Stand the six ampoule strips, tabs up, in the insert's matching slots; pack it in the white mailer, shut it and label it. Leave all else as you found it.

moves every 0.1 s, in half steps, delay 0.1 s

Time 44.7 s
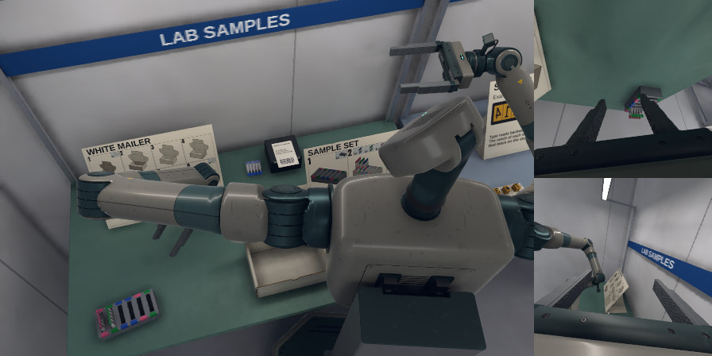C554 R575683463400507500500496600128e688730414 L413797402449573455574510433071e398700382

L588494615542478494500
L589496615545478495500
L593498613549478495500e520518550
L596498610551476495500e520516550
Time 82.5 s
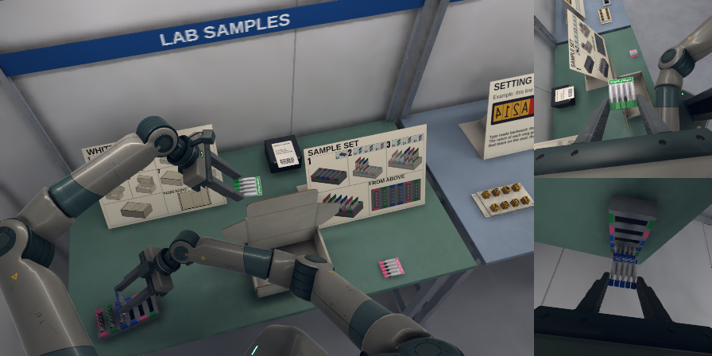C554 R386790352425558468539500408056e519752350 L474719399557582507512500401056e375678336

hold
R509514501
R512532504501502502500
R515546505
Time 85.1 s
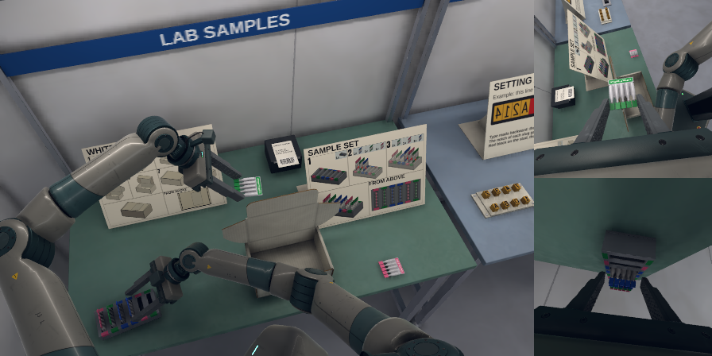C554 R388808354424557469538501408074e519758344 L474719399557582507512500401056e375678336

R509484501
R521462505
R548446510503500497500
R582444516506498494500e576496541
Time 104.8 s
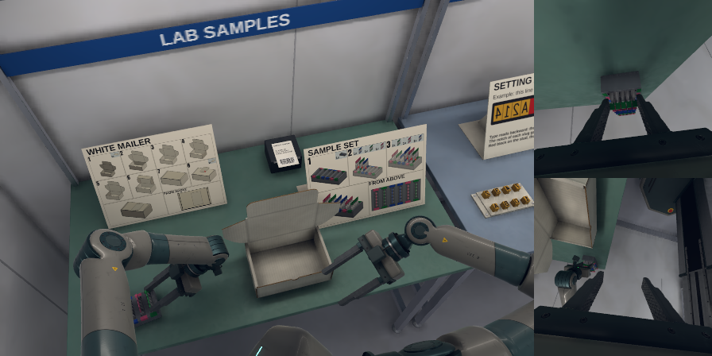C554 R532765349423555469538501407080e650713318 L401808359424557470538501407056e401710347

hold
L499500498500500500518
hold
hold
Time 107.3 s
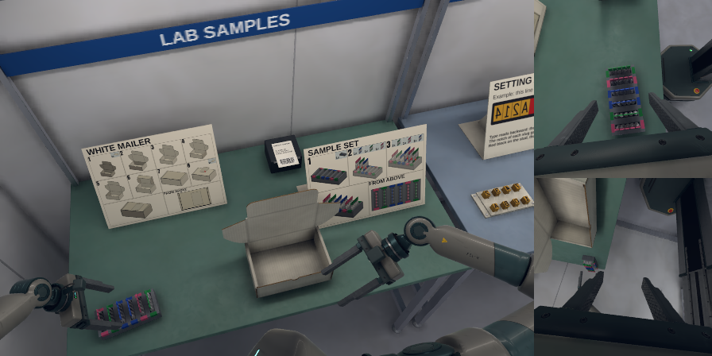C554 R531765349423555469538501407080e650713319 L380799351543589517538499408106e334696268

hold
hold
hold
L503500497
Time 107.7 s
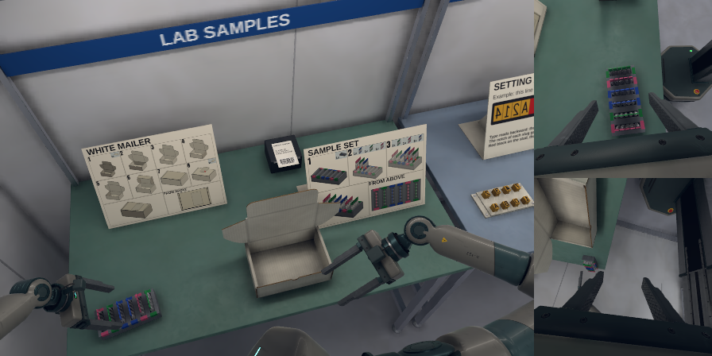C554 R531765349423555469538501407080e650713319 L380799351543589517538499408106e334696268

hold
hold
hold
hold
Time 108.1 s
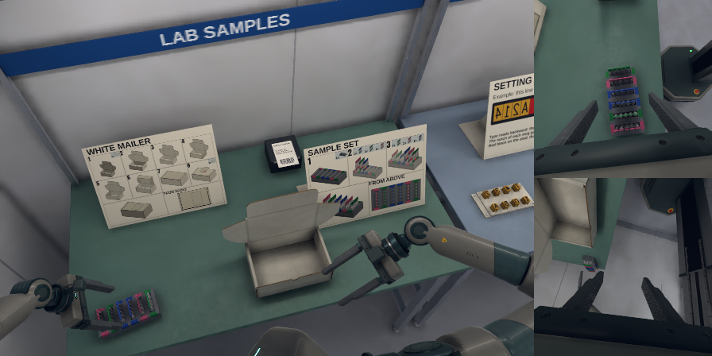C554 R531765349423555469538501407080e650713319 L380800351543589517538499408106e334696268

L506522500502500499500
L514546504502500499490
L518566504
L517568507
L515564505
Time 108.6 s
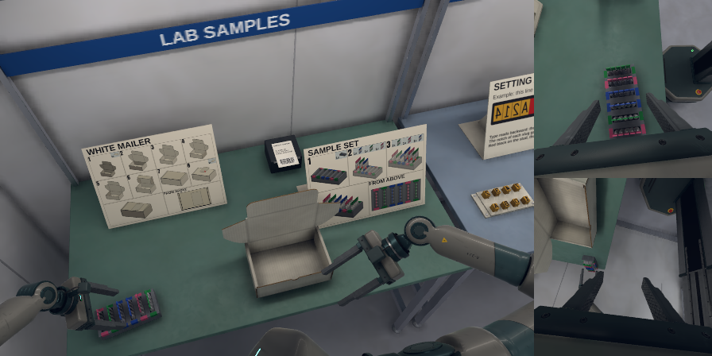C554 R531765349423555469538501407080e650713319 L382807351544588518538500407096e335700272

L514556504e512526534
L511544502
L509532501
L506518500
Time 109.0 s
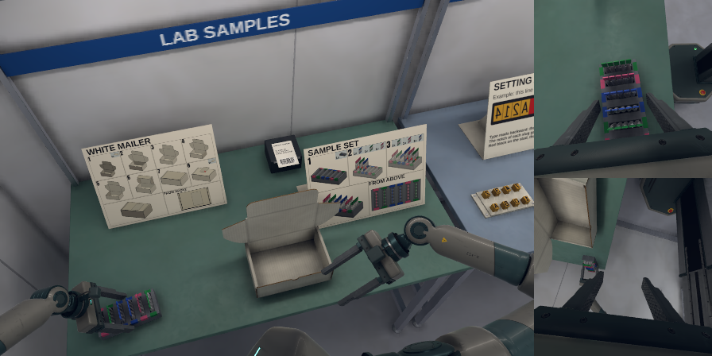C554 R531765349423555469538501407080e650713319 L384817352544588518538500407096e337704276

hold
hold
hold
L499498498502500499464
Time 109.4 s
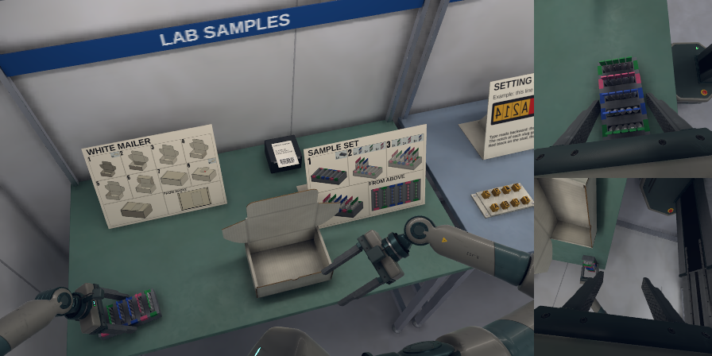C554 R531765349423555469538501407080e650713319 L385818353544588518538500408096e337705277

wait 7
L500498500
hold
hold
L502476499
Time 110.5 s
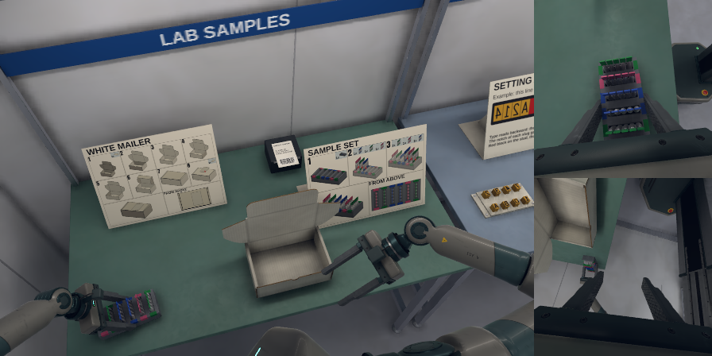C554 R531765349423555469538501407080e650713319 L385818353544588518538500408079e337705277

L506452500
L525430500
L551424501500502500500
L585430506500504500500e501472521
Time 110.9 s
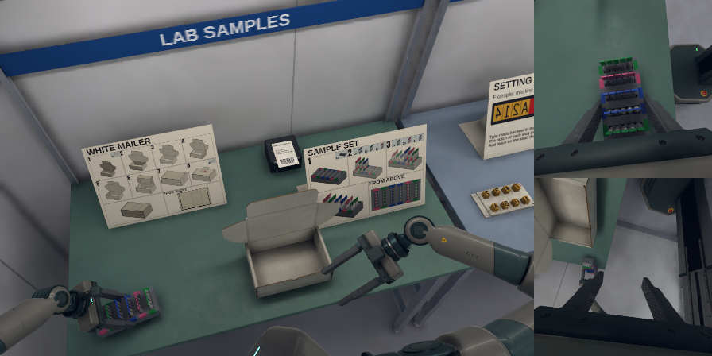C554 R531765349423555469538501407080e650713319 L387811353544588519538501408079e336701275

L605438514500506500500e507474544
L621448523
L623454531499506498500
L625460536
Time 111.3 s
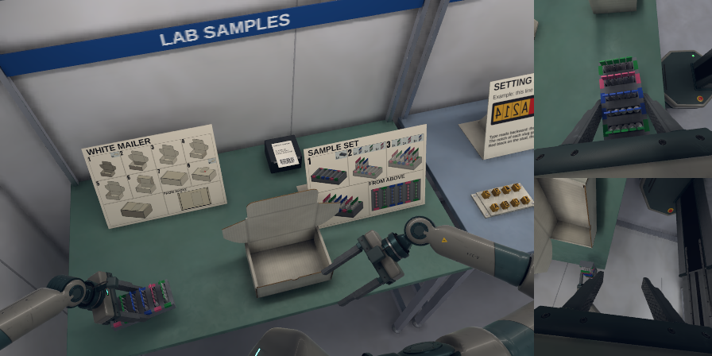C554 R531766349423555469538501407080e650713319 L404801356544588518536501407079e338697283

L625462541500506500500
L625468541500506500500e542498600
L625470541e550498605
L626472538501506497500e556502603
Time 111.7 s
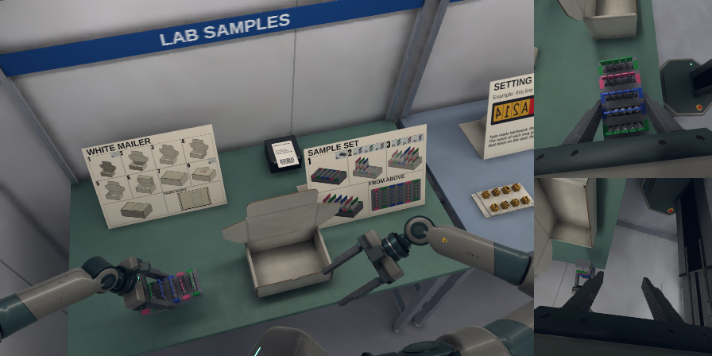C554 R531765349423555469538501407080e650713319 L425796362544588516533500406079e344697299

L627476536e558504598
L630476530502506499500
L630478526
L631478522500506500500
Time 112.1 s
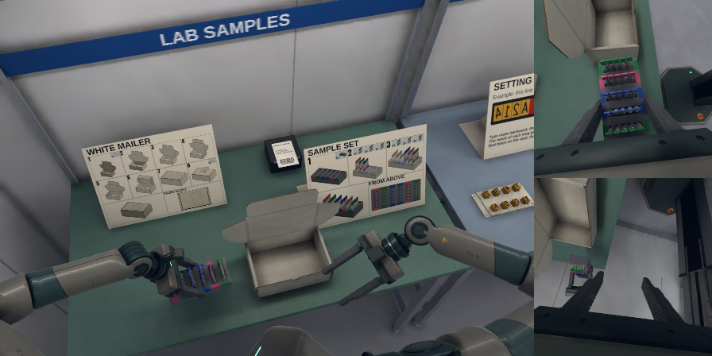C554 R532765349423555469538501407080e650713319 L446792368545588514530500405079e355698315

L631482515
L632482515500506500500e586512588
L632486513e592508586
L632488515502504499500
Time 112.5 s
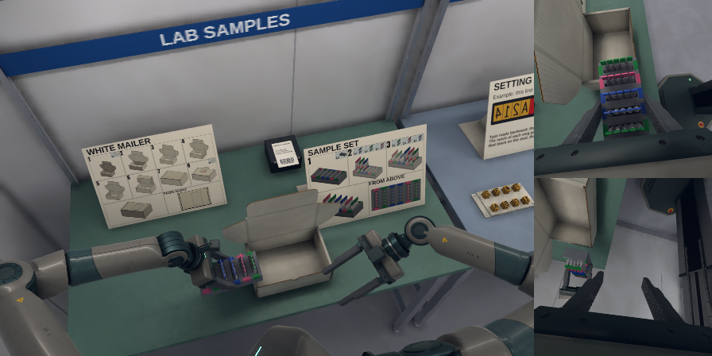C554 R532766349423555469538501407080e650713319 L469789371545588513527500404079e369700330

L630490520501504497500
L629494529501504497500
L626498538502504499500
L621504548e620514564
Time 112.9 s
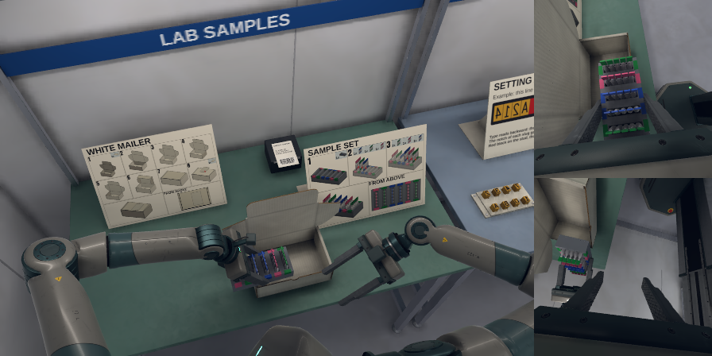C554 R532765349423555469538501407080e650713319 L491788375546588512525500403079e386702341

L610506554502502499500e615512555
L576506541
hold
L508498506
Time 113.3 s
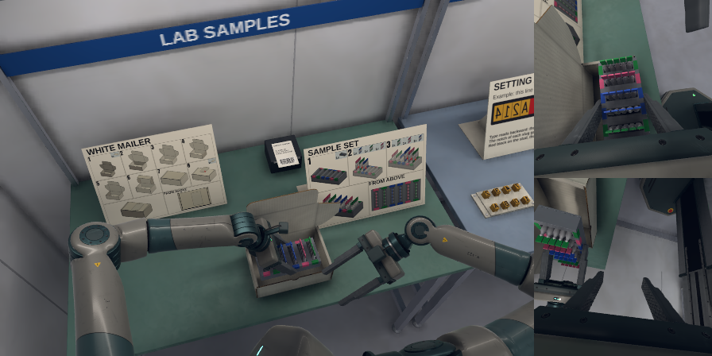C554 R532766349423555469538501408080e650713319 L509790383545588511523500403079e402704348

hold
hold
hold
hold
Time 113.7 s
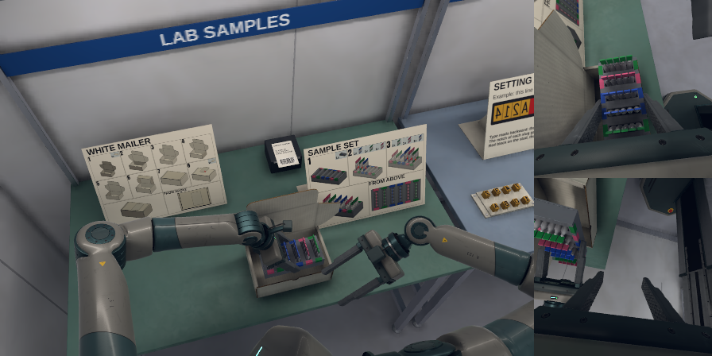C554 R531765349423555469538501408080e650713319 L509790384546588512524501403079e402704348

L498516505
L496532512499500498500
L493550515
L493558515
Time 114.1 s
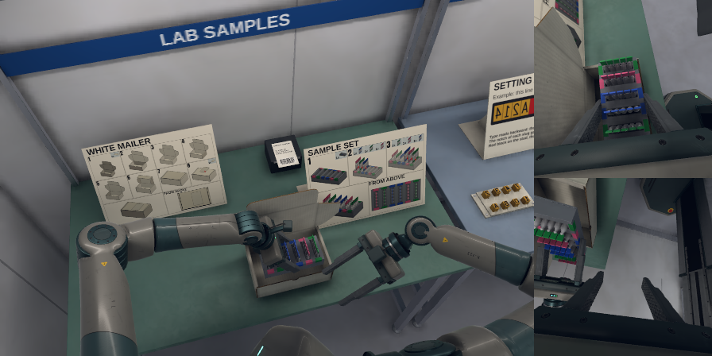C554 R532766349423555469538501407080e650713319 L509793385546588511523500403079e402707348

L495564510
L498568505
L497568503e518546491
L496566501e518542491
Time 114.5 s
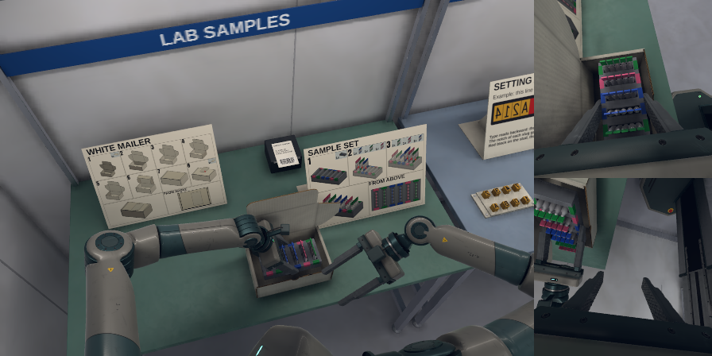C554 R532765349423555469538501407080e650713319 L508805387547588511523500403079e405715346

L496560501e519538493
L497552499e519536493
L499540498e513526493
L499526498e511518496
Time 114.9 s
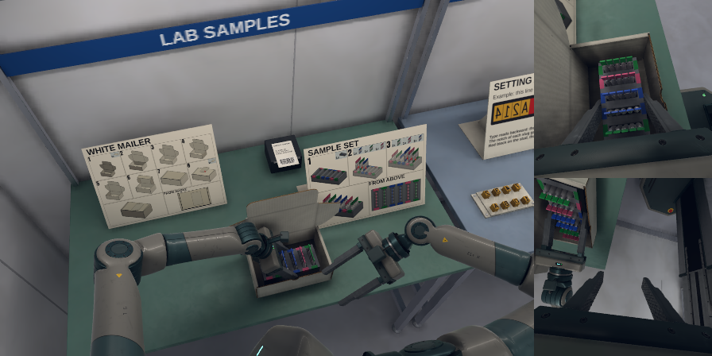C554 R532766349423555469538501407080e650713319 L508815388547588511524500403079e407721345

L499514496
hold
hold
hold
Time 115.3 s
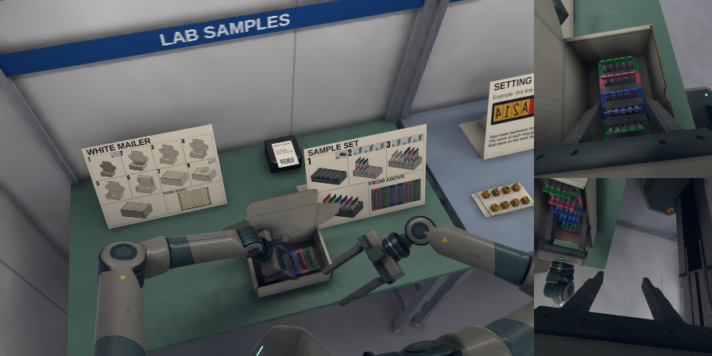C554 R532765349423555469538501407080e650713319 L508818388546588511524500403079e408722345

L497502497499500498510
hold
hold
hold
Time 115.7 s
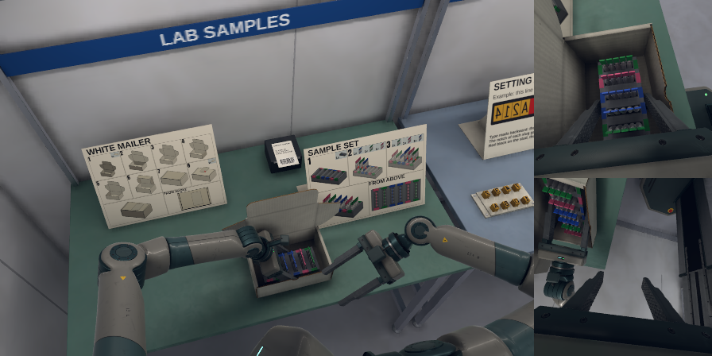C554 R532766349423555469538501407080e650713319 L508818388547588511523500403089e408723345

R499496509502506512500 L499484498
R499492534508516533500 L501460497
R502488561514530552460 L501434497
R507488578521540558500 L501418496
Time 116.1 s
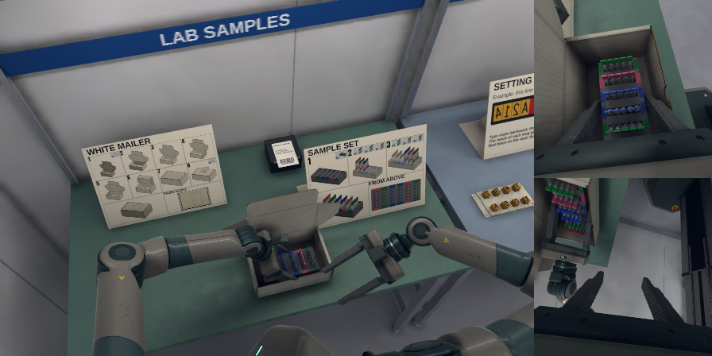C554 R531765352416547473533507406080e652713315 L508815388547588511524500403089e406720345

R510488588523552553500 L499406492e482438515
R514490593524560544500 L499396490
R518492598522566532500e501564419 L500392477497498499500
R521496601520572520500e495572415 L506394451493494498500
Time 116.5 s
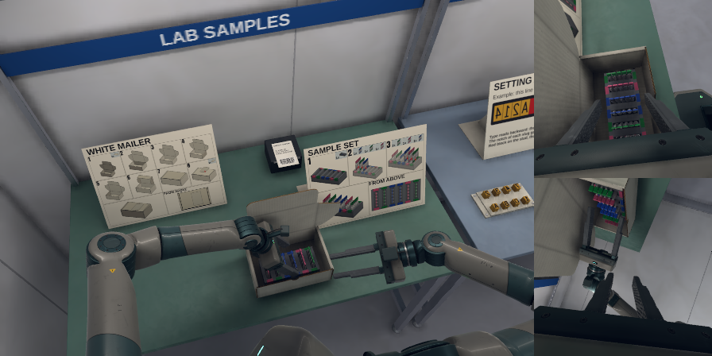C554 R534763367402521505500525403040e653719304 L508799387547588512524500403089e402709347

R525500601517574505500 L502408427480484497500
R530502602511576488500 L492428412461472493500
R529504594504566475500 L480446414450464490460
R524502579498552471500 L476454426448466491460
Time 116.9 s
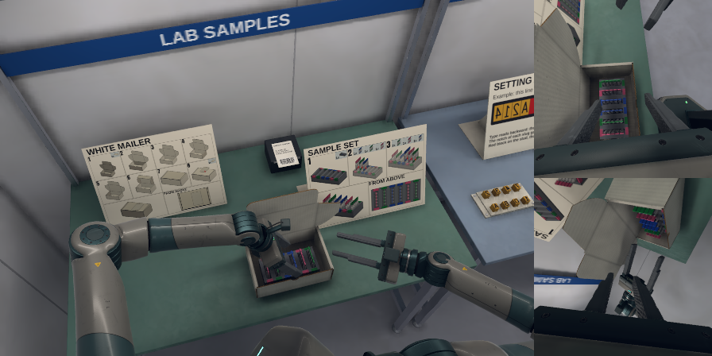C554 R539764384413517546461533414040e653725295 L508785376548588505534487407089e396703346

R521502565493540469500 L474456439452470491462
R521502554491532467500e504428577 L476454451458476494500
R522502545491524467500 L478452461464480494500
R518504534487516471500 L478450474468484494500
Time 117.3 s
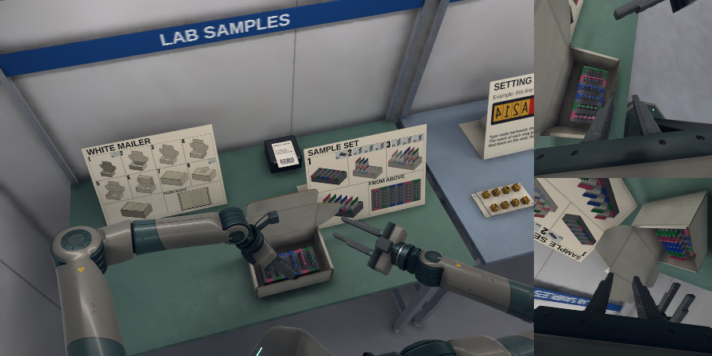C554 R542764396430534564448538423040e654714307 L504777366552585491548462421040e390702343

R516502528488510472500 L479448482472488493500e477488489
R516502526486508473500e492474543 L476448487473488495500
R515502524486508471500e486492539 L477446489475490494500
R514500523480504469500e484498540 L473438497474490492500
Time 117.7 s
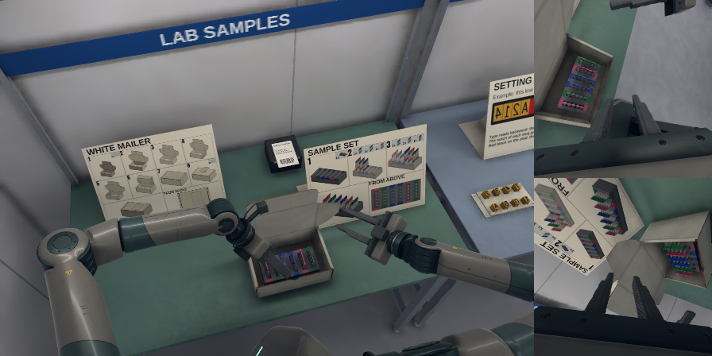C554 R545765402441549565450541424040e653708314 L500769364556581481553448433040e386699342

R516494520475498464500e480502545 L470428506473492490500
R516490520471494461500e474512552 L467420514473494490500
R515486514464486460500e464520561 L459408523478498486500
R513482508457476458500e452522579 L449394535484502484500
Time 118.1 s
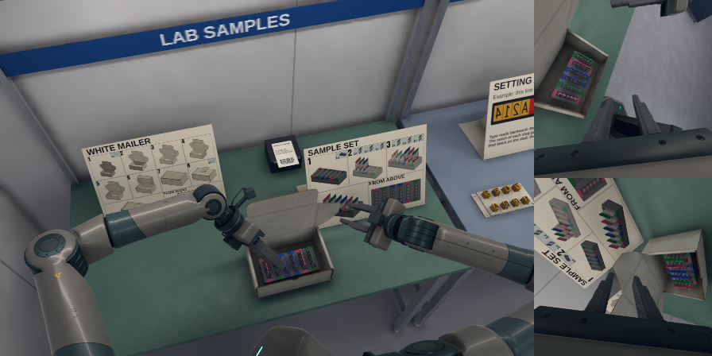C554 R549765406453568556458539418040e649709322 L495757365560575472553436444040e382697340

R509482514451462464500e438522594 L430394542495506480500
R502488525448452474500 L413406542508510480500
R497496539451444488500 L394444536525514481500
R490504548454440502500 L380486528541516483500
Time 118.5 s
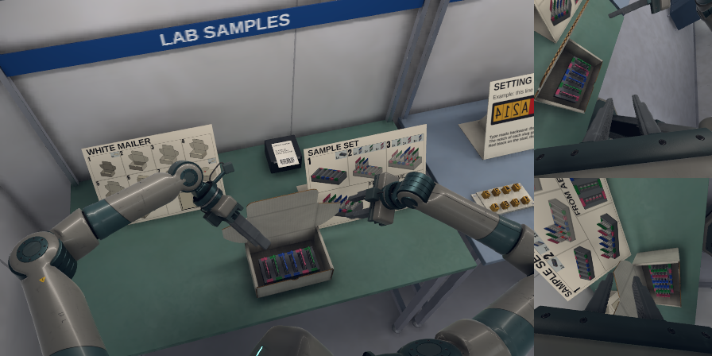C554 R551763410460588525483520404040e639712338 L484740373567567469544430444040e374695335

R478512546464438519500 L380532528554516489500
R469520539475440530500 L390566537564518496500e435534432
R472520523487458528500 L411588555572518504500e456534448
R483512512496476518500 L432598573575520514500e479532469
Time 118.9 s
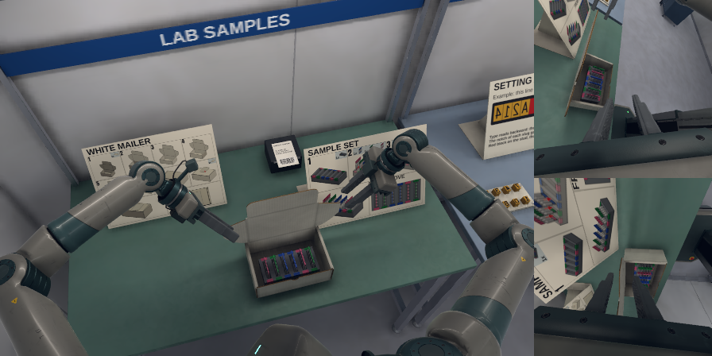C554 R547766418447584490518500402040e624718352 L465746379569571484533449421040e363700323

L454602586574520523500e499528492
L470600594571520532500
L483574572554516527500
L492540543
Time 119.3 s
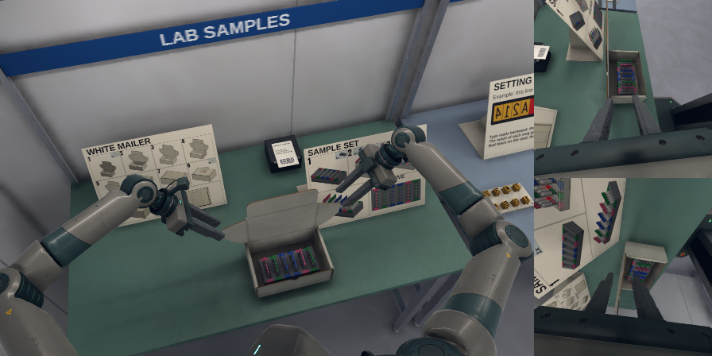C554 R546767419443581486524500403040e623719352 L457763394559580507526490404040e363704323

hold
hold
hold
hold
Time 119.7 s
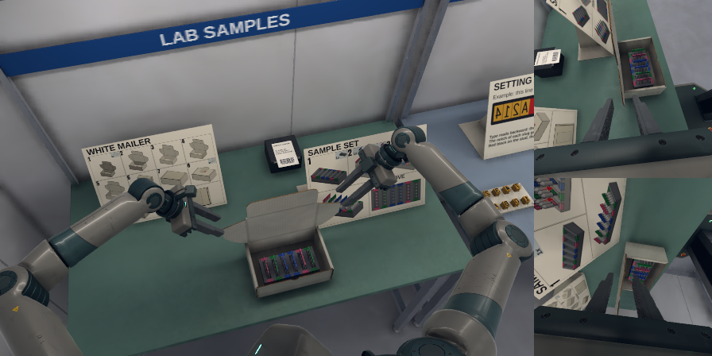C554 R546767419444581486524500403040e623719352 L456766397556582513524499403040e363704323

R489514493499502498500 L513516502
R480532490499504498494 L526532508500502500494
R472544487 L534546511
R473542489499502498494 L532544512
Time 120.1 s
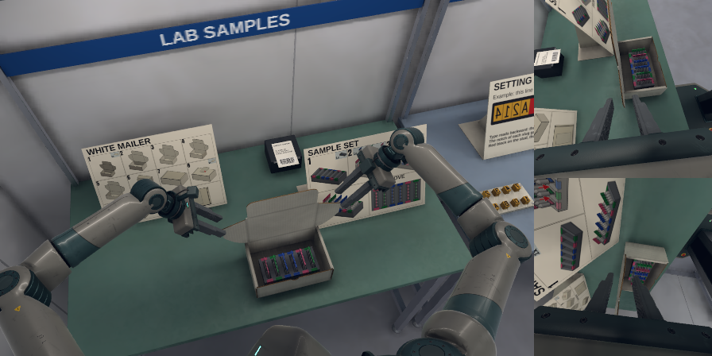C554 R544770419444582487523500403034e622721352 L459770398556582513523499403034e366707325

R477534489 L528538507503500501494
R480524492500502500494 L520528503503500501500
R487514492 L513516500502500499494
R492506494502500499497
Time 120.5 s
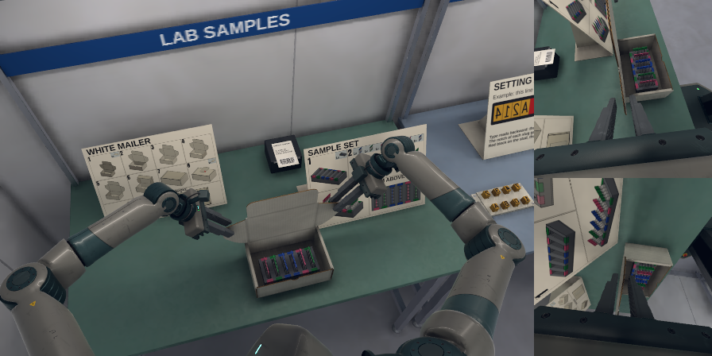C554 R541776418444582487522499402021e621724352 L464776400555582513523500403021e370711327

L499500498500500500496
R497498499500500500494 L499498498500500500494
R499498498500500500500 L497498499500500500494
R499498498500500500496 L499498496500500500494
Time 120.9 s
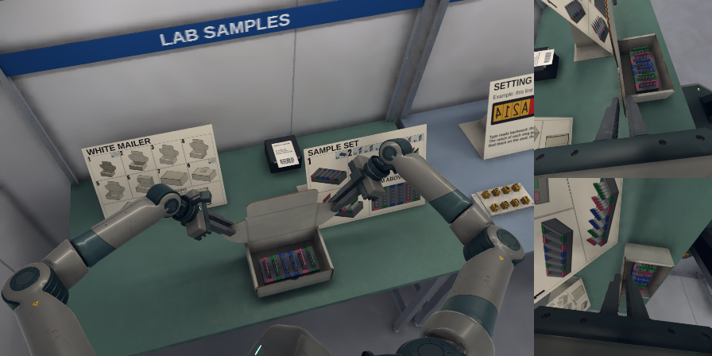C554 R540777417444582487522500402012e621724352 L464777400556582513523500403012e370711328

L499498496500500500496
R499496496500500500497 L499498496500500500497
L499498496500500500497
hold
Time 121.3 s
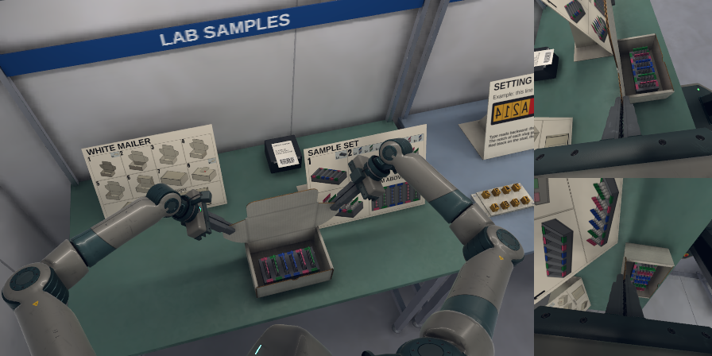C554 R540777417444582487522500402002e621724352 L464777400556582513523500403002e370711328

hold
R499496496500500500497
hold
L499498498502500499504
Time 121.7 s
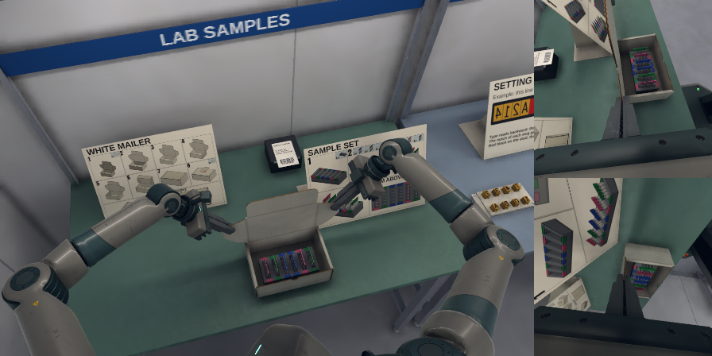C554 R540777417444582487522500402002e621724352 L464777400556582513523500403002e370711327

R499498496500500500504
hold
hold
hold
L499498498500500500500
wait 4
R499496490502516499500 L501498491502484499500
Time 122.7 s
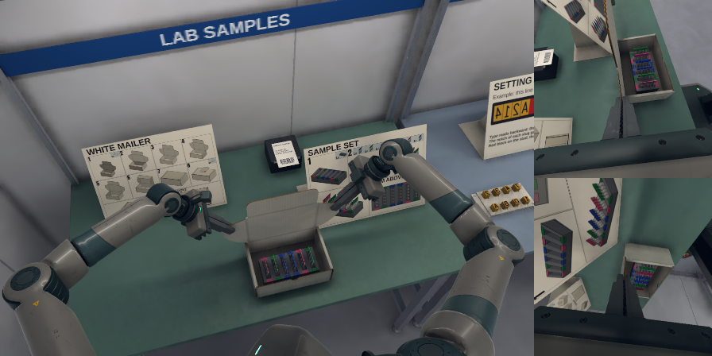C554 R540777417444582487522499402002e621724352 L464777400556582513522500403002e370711328

R498496484503530501500 L503498484503468501500
R500496477503544501500 L505498479503456501500
R500496475503546501500 L508500476502452499500e481496483
R498496475501548502500 L509500478502452499500
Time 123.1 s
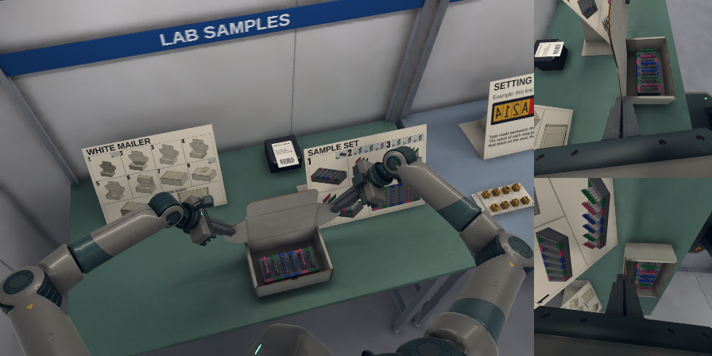C554 R541777415443582500501501400002e628724345 L465777398551582525542501409002e367710324

R496498478501548502500 L512500479502454499500
R496498476501548502500 L512500479502454499500
R496498476503548501500 L514502478502454499500
R493498475503546501500 L515502478504452499500
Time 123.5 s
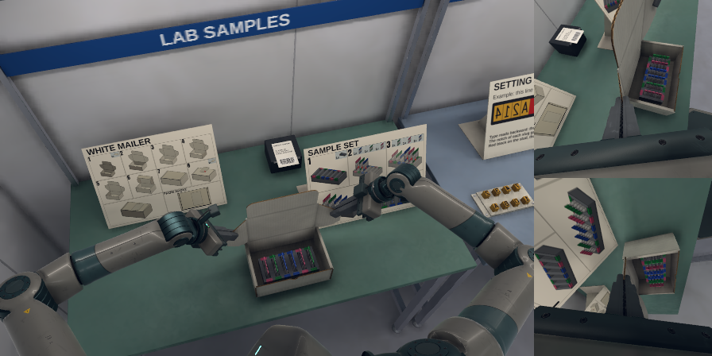C554 R540777411444581517473502404002e636722337 L466777395543581540566503425002e366713322

R493498475503546503500 L516502479504452499500
R491500475503546503500 L517502483504452499500
R489500476503546503500 L518502485506454498500
R489502476504546505500 L518502485506454498500
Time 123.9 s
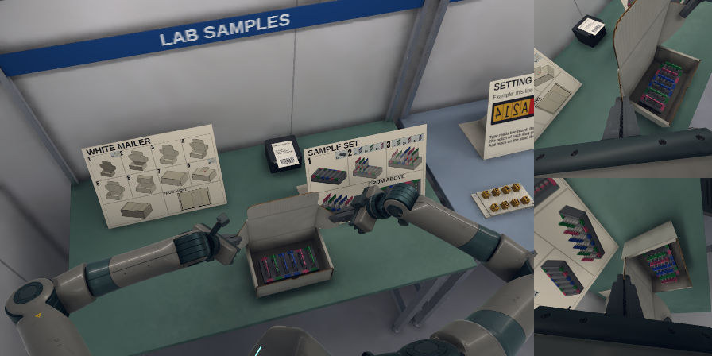C554 R539777408451580534448504415002e639723332 L469777392530580553584504446002e371722323

R488502477504546505500 L518502485506454498500
R486502477504546505500 L518504485506454498500
R484502478504546505500 L519504487508454497500e567552523
R484502480505546507500 L519504487508454497500e572550523
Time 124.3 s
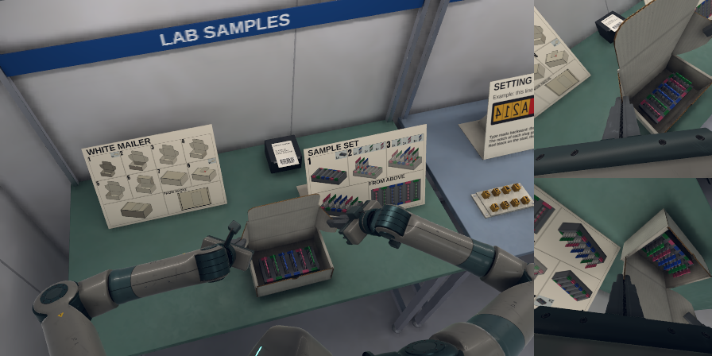C554 R537778404460578549427505432002e638729329 L472777390515577562596505471002e380731326

R484502480505546507500 L519504489508454497500e576548522
R483502481505546507500 L521506488508454497500e581552518
R483502481507546508500 L519506489509454497500e584550515
R483506481510546509500 L519508489511456496500e585550512
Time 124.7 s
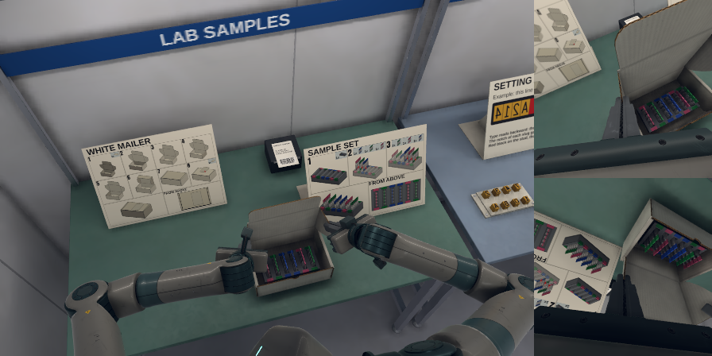C554 R535778401472574561411503455002e631741328 L476778388498574568600503499002e394740329

R483506481510544509500 L519510487513458495500e583546507
R486510477517540511500 L520514484520460497500e578548500
R488514472524534513500 L518518479525466500500e569548492
R495522468533522514500 L516524473535478503500e552546484
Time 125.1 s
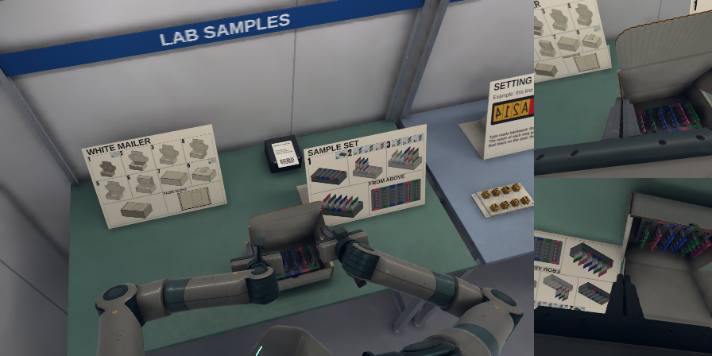C554 R533780399484566573402500479002e621755322 L479780387483566573597500523002e407748330

R501526466539512514500 L511530466541488507500e532544476
R503530467543502512500 L507534466544496510500
R506532468546498509500e523522396 L505538466545500512500e514550457
R507534472545498507500e518520400 L504540469545504514500e510564439
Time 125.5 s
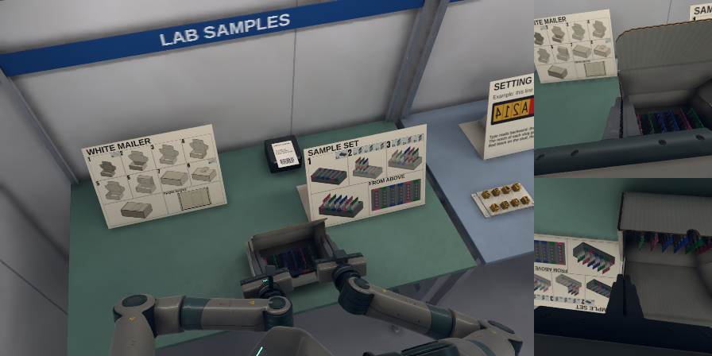C554 R533785394483545588402497483002e623762305 L481785382477545586596497527002e412755325

R506536475547496507500e506522404 L503542471543504514500e510576420
R505538477545496507500e495526408 L501544474544504516500e508578410
R505538477542496506500e486528420 L500542477541504515500e511572411
R502528482531498504500 L500532481529504511500e506550434
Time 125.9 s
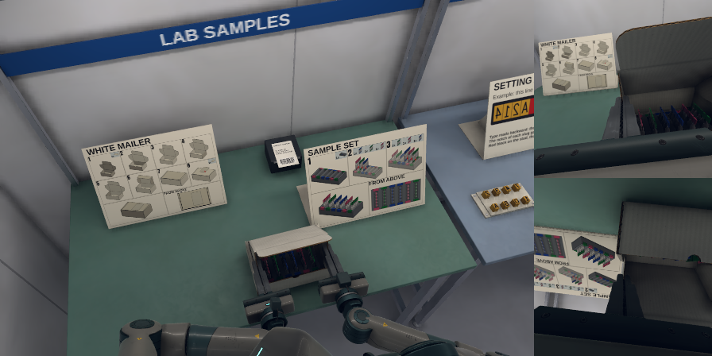C554 R534792390480519596402498480002e623766289 L482791378476519595597498525002e414767312

hold
R498502494504500499500
R497498499
hold
